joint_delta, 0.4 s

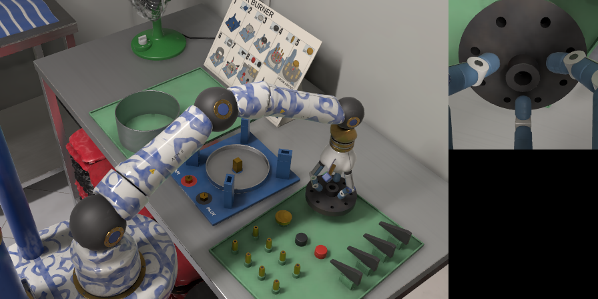R joints -11 64 -41 56 39 72 -112, 669 -73 90, 0 1 -100, 4 100 1, 50, tips 0 -33 146, 29 16 147, -28 16 146. Torso joints 583. Base. Camera -149 -734 1175, 42 59 -69, 82 -58 0

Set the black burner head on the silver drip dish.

R501508505505502486498487t500507500i492496500m506497500 B500500500
